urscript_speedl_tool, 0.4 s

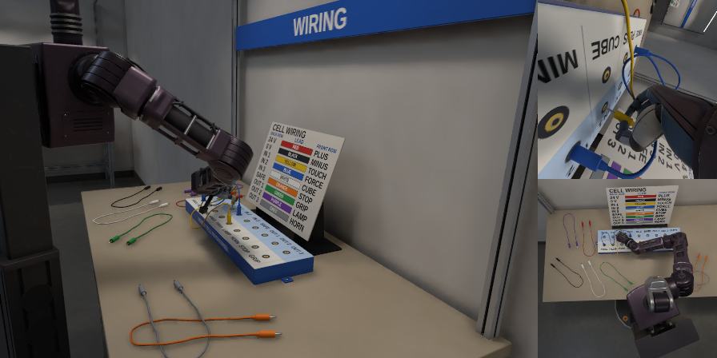R -102 399 1281, 78 47 41, -46 0 89, 2, tips 16 27 90, 15 47 91, 6 38 52, -8 36 46, -19 36 42. Base. Camera 481, 1 25 97, 100 -3 0

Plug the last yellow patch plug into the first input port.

speedl(in_tool([0.008, 0.001, 0.006, 0.00, 0.00, 0.00]), a=5)
rq_move(255)
set_thumb([0.000, 0.000, 0.000])
set_index([0.000, 0.000, 0.000])
set_middle([0.000, 0.000, 0.000])
set_ring([0.000, 0.000, 0.000])
set_little([0.000, 0.000, 0.000])
set_base([0.000, 0.000, 0.000])
